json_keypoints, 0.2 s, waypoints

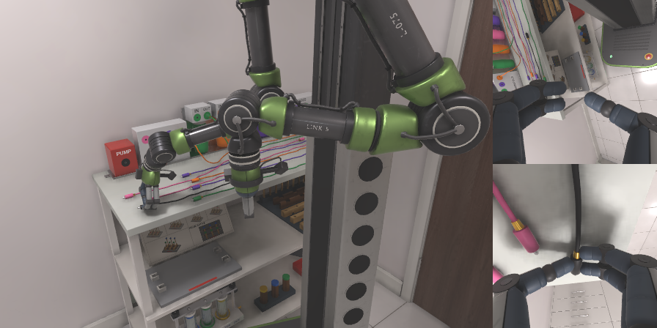R 429 -276 11, 25 12 -96, -33 94 3, 5, tips 0 -10 126, 12 13 130, -12 13 131. L 171 92 208, -14 -62 -77, 11 76 -64, 21, tips 0 20 130, 12 -18 131, -12 -18 131. Base. Camera 322 772 591, -20 -89 -40, -97 24 -4
{"right": {"points": [399.0, -290.4, 126.6, 433.0, -287.7, 10.8, 424.7, -264.0, 11.7], "thumb": [0.0, -9.6, 125.9], "index": [11.5, 13.0, 129.9], "middle": [-11.5, 12.5, 131.0]}, "left": {"points": [187.1, 166.6, 300.5, 173.1, 107.4, 195.1, 168.6, 76.0, 221.4], "thumb": [0.0, 19.9, 129.7], "index": [11.5, -18.3, 130.7], "middle": [-11.5, -18.3, 130.7]}, "base": [0.0, 0.0, 0.000]}

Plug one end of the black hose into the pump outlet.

{"right": {"points": [398.7, -291.6, 156.6, 431.3, -297.3, 40.9, 430.1, -277.4, 41.3], "thumb": [0.0, 3.4, 117.9], "index": [11.5, 1.6, 123.6], "middle": [-11.5, -1.5, 122.7]}, "left": {"points": [186.8, 165.6, 301.2, 172.9, 107.1, 195.3, 168.4, 75.6, 221.3], "thumb": [0.0, 19.8, 129.8], "index": [11.5, -18.9, 130.8], "middle": [-11.5, -18.9, 130.8]}, "base": [0.1, -0.3, 0.000]}
